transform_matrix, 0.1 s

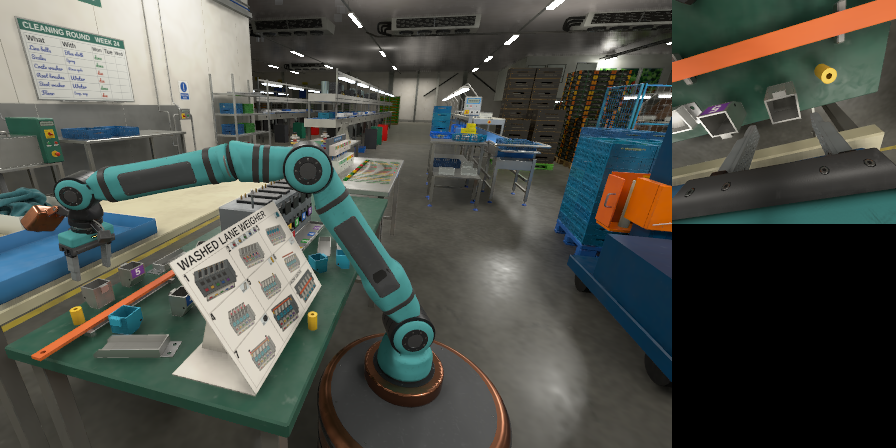R 194 887 106, 8 15 -99, -86 51 0, 72. Base. Camera -708 437 531, 91 -23 -34, -24 -97 2
matrix: -0.506 -0.858 0.084 0.194 -0.845 0.513 0.149 0.887 -0.172 0.004 -0.985 0.106; gripper: 0.072
base: 0.000 0.000 0.000

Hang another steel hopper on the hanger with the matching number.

matrix: -0.507 -0.858 0.084 0.193 -0.845 0.513 0.150 0.886 -0.172 0.005 -0.985 0.104
